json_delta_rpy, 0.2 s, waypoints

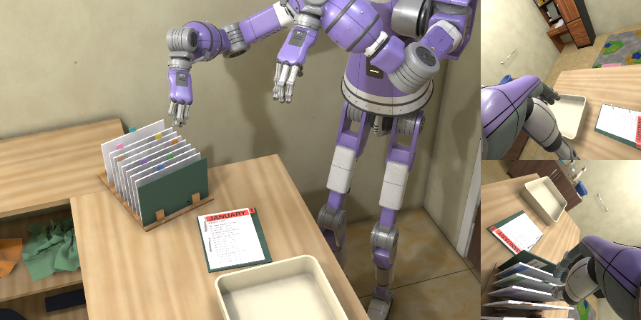R 471 -416 256, 22 -23 -95, 74 67 1, 13, tips 15 33 124, 24 61 126, 7 61 125, -10 40 66. L 480 -66 475, 0 0 -100, -100 0 0, 96, tips 15 12 123, 21 -106 124, 4 -106 125, -13 -107 122. Base. Camera 1766 554 1378, -67 -40 -62, -49 87 -4

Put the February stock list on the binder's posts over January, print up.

{"right": {"position": {"x": -11.1, "y": -24.2, "z": -43.9}, "rotation": {"roll": -5.7, "pitch": -4.2, "yaw": 20.6}, "thumb": {"thumb_x": 0.1, "thumb_y": 0.1, "thumb_z": 0.4}, "index": {"index_x": 0.5, "index_y": -0.1, "index_z": 0.0}, "middle": {"middle_x": 0.0, "middle_y": -0.3, "middle_z": 0.2}, "ring": {"ring_x": 0.0, "ring_y": 0.0, "ring_z": 0.1}}, "left": {"position": {"x": 0.2, "y": 0.1, "z": 0.1}, "rotation": {"roll": 0.3, "pitch": 0.0, "yaw": -0.1}}, "base": {"forward": -0.1, "left": 0.0, "turn_left": 0.0}}
